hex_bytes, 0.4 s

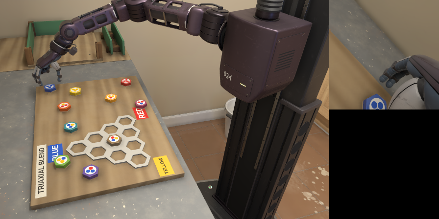R -402 564 966, 0 100 -1, -89 0 -45, 54, tips 12 6 105, 20 72 105, 6 72 105, -8 34 56, -18 33 50. Base. Camera 632, 3 57 82, 100 -5 0

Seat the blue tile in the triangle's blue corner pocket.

7738328878087F6830555800800800800800800800800800800800800800800800800800800
